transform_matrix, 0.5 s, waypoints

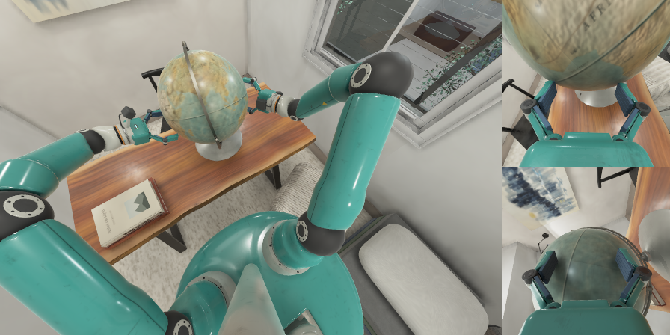R 605 -298 1028, 88 45 -13, -26 21 -94, 96. L 616 -5 1021, 10 -93 -34, -97 -1 -25, 96. Camera 115 -33 1496, 37 -23 -90, -53 -85 0
right matrix: 0.400 -0.255 0.880 0.605 -0.864 0.215 0.455 -0.298 -0.305 -0.943 -0.135 1.028; gripper: 0.096
left matrix: -0.227 -0.969 0.098 0.616 -0.355 -0.011 -0.935 -0.005 0.907 -0.247 -0.341 1.021; gripper: 0.096

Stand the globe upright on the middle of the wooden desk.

right matrix: 0.381 -0.247 0.891 0.627 -0.871 0.226 0.435 -0.206 -0.309 -0.942 -0.129 1.008
left matrix: -0.248 -0.967 0.060 0.628 -0.343 0.030 -0.939 0.070 0.906 -0.253 -0.339 1.001
